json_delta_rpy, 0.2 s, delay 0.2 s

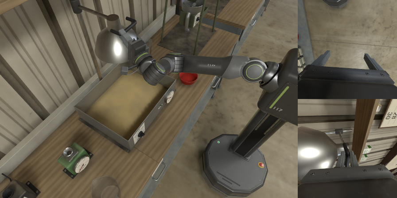R 375 -718 1480, -32 -91 25, 10 23 97, 16. L 641 234 955, 0 0 -100, 0 100 0, 110. Camera 853 -257 1953, -47 -35 -81, -56 83 -3

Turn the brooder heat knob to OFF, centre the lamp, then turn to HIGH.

{"right": {"position": {"x": -0.2, "y": 0.1, "z": -24.2}, "grip": 0.00}}
